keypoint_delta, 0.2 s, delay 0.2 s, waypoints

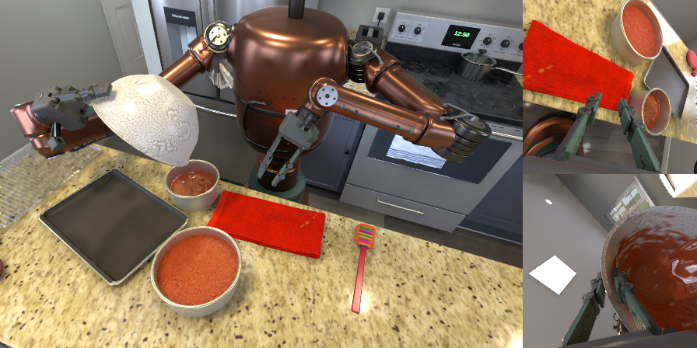R -306 312 543, 89 -39 -23, 45 83 34, 18. L 49 576 592, -47 83 -31, -88 -41 24, 37. Camera 712, 3 70 72, 100 -4 0

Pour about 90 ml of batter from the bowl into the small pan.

R515479509515527513497501499 L499499501506503499498499501
